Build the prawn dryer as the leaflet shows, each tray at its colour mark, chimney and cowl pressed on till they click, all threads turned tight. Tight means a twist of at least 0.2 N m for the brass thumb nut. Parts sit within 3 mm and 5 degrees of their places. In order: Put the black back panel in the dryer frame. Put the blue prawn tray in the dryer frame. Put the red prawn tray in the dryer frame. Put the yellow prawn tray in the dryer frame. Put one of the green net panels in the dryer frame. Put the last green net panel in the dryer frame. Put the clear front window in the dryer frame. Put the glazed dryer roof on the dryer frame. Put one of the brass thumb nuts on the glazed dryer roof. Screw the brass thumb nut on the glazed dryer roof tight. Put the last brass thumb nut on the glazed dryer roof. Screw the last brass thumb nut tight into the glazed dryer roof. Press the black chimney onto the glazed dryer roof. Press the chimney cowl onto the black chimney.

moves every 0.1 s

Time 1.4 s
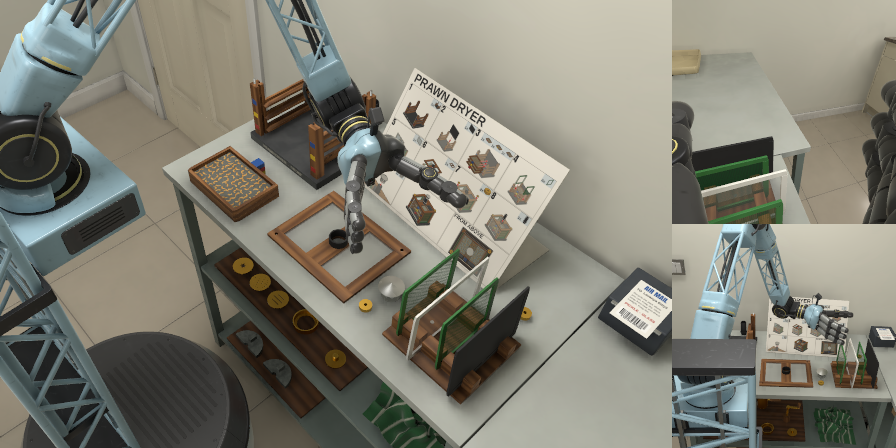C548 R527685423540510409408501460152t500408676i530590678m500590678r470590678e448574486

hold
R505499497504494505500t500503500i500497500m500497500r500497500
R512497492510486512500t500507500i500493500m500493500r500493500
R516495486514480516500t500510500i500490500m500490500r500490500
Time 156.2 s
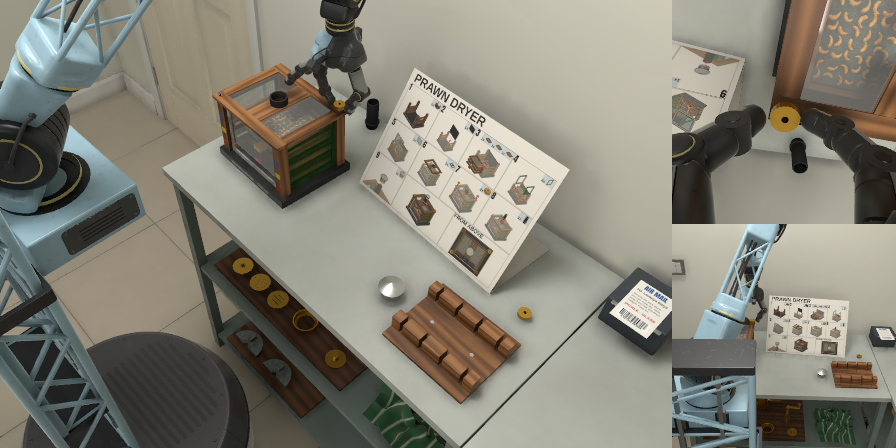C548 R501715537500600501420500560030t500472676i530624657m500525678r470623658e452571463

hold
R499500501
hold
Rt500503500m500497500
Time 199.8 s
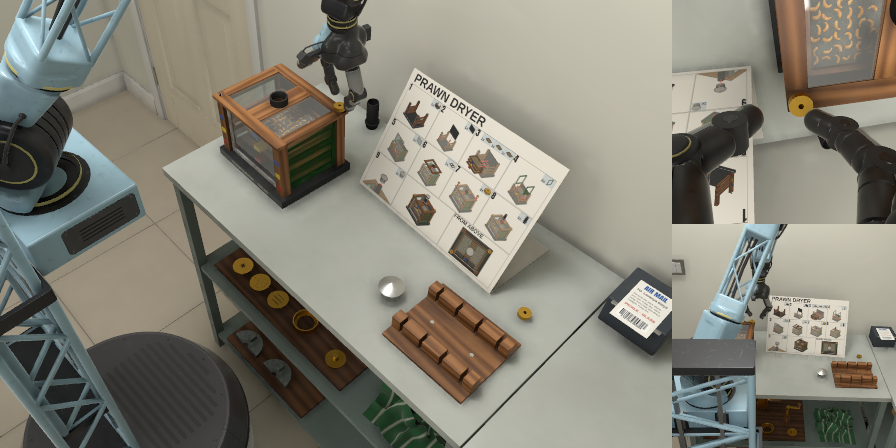C548 R502705529502599512452491587036t500470676i530623659m500528678r470624657e445564454

R509479452508530492500
R509481452508531492500
R509481452508531492500
R510482451507531492500
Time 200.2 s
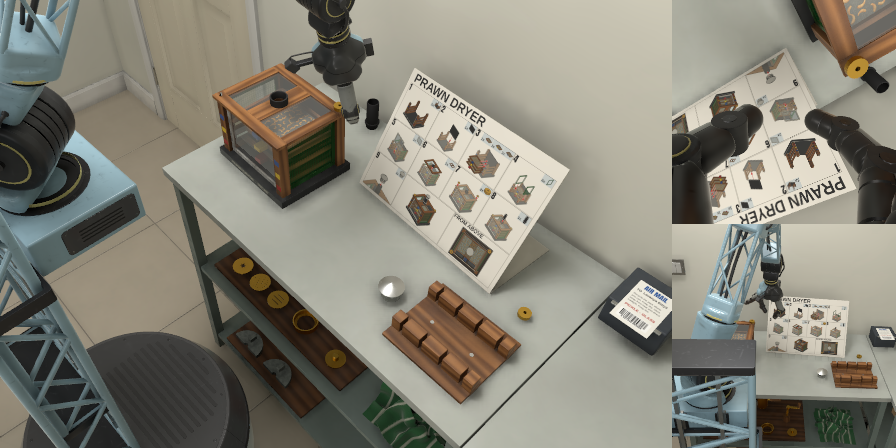C548 R507697509521596518493483598036t500469676i530623659m500529678r470625657e427553447

R511484452507531493500
R513488453508531494500
R516491453508532494500
R519495453508532495500
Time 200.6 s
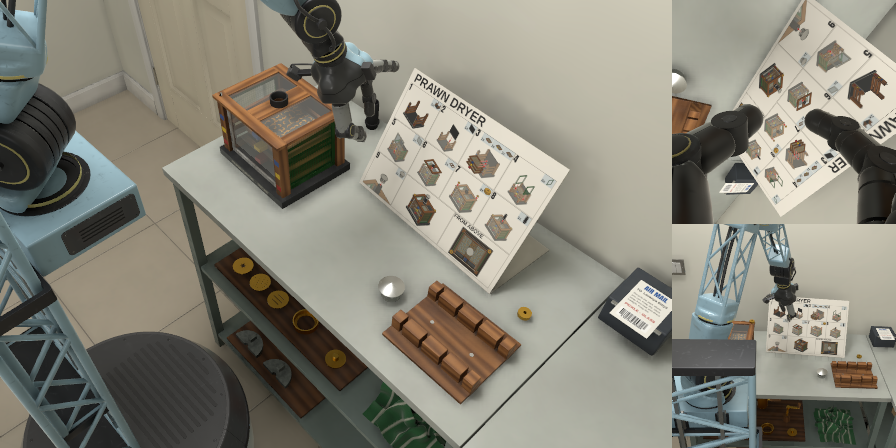C548 R513692492535592517530472591036t500469676i530623659m500529678r470625657e414547446

R521498455508531496500
R525502456508531497500
R528507457509532498500
R531512458510531499500
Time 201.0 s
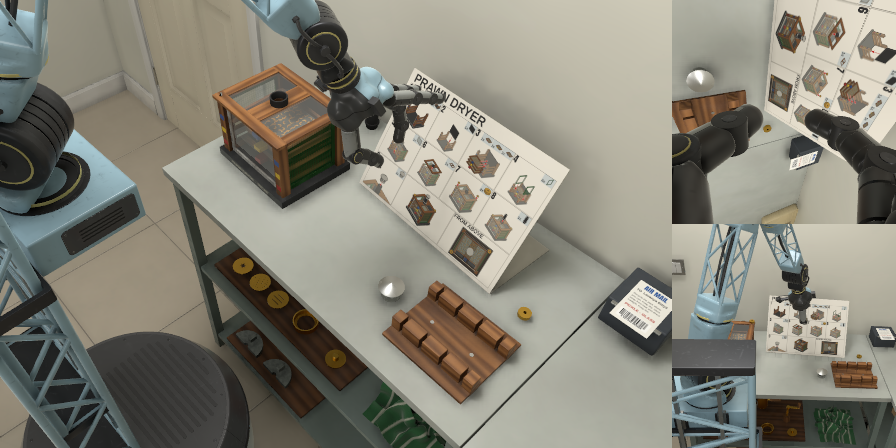C548 R524693471546588510568458559036t500469676i530623659m500529678r470625657e414547447

R534515459510531500500
R536518461510531501500
R537521466510531502500
R537524469509532503500
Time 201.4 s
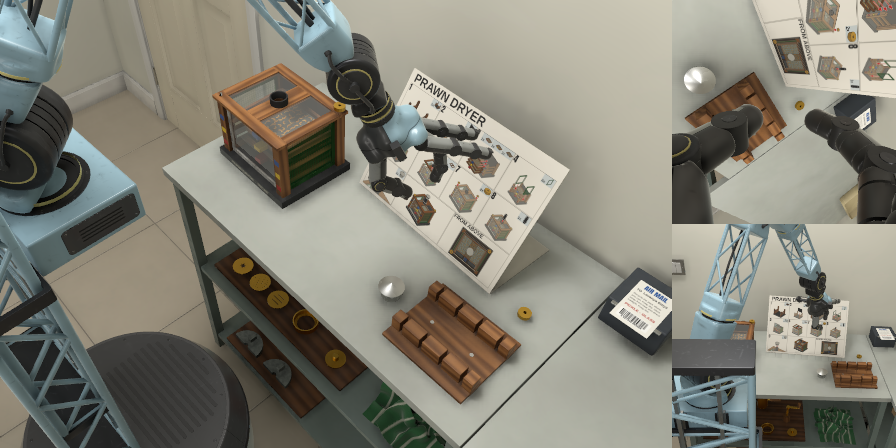C548 R539701455546589503587454517036t500469676i530623659m500529678r470625657e427553448

R537527471509532504500
R537529476508531505500
R538531478507531505500
R539533482507531506500
